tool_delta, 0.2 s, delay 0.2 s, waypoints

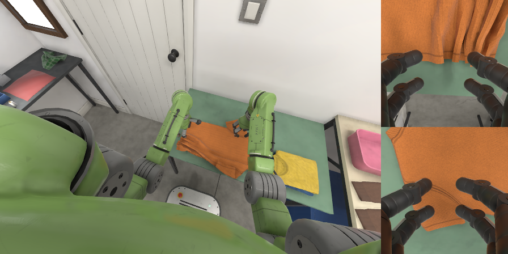R 273 674 343, 0 100 -1, -100 0 1, 26, tips 19 -21 147, 18 21 146, -18 21 147, -18 -21 147. L -36 700 371, 0 100 0, -30 0 -95, 50, tips 18 33 147, 18 -33 147, -18 -33 146, -18 33 147. Base. Camera 1564, 0 87 49, 100 0 0

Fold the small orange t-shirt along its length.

R489498501500499483499t500500500i500500500m500500500r500500500 L500492500500500500499t500500500i500500499m500500500r500500500 B500500500
